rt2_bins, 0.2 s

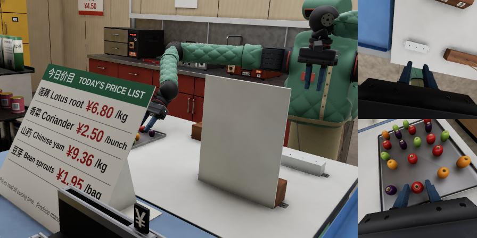R 770 -591 23, 68 -18 -71, -25 -97 0, 41. L 744 58 290, 0 0 -100, -16 -99 0, 28. Base. Camera 1923 207 476, -84 -46 -28, -49 87 5

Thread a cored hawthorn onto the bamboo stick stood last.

0 128 128 128 128 128 128 195 128 128 128 128 128 128 191 128 128 128
